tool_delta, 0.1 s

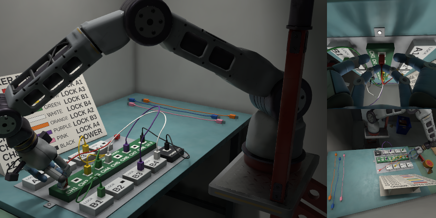R -272 483 873, 31 85 43, -84 3 55, 46, tips 18 -30 130, 18 32 130, -18 8 146, -18 -9 146. Base. Camera 533, 0 31 95, 100 -1 0

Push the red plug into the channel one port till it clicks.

R504500511500500500500t500501500i500500500m500496499r500505498 B500500500
